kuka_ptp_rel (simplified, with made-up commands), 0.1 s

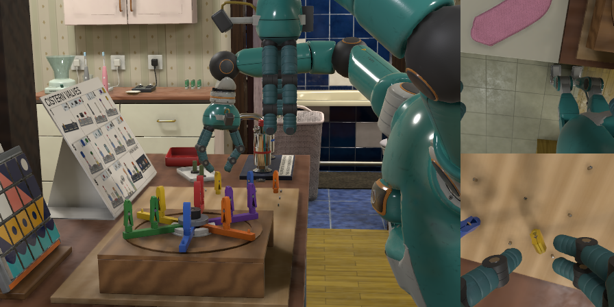R joints 127 105 -103 93 110 -81 -8, 480 -479 82, 7 9 -99, 94 34 10, 28, tips 0 -23 145, 12 23 147, -12 22 147. L joints 169 94 -97 108 -48 116 -35, 344 296 324, 0 0 -100, 0 -100 0, 126, tips 0 75 145, 12 -74 147, -12 -74 147. Torso joints 393. Base. Camera 353 1223 466, 6 -98 -20, -100 -6 -2

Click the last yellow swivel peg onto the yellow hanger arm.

R: GRIP(30.7)
R: SET_thumb({thumb_x 0.0, thumb_y -1.9, thumb_z 0.2})
R: SET_index({index_x 0.0, index_y 2.3, index_z 0.0})
R: SET_middle({middle_x 0.0, middle_y 1.9, middle_z 0.0})
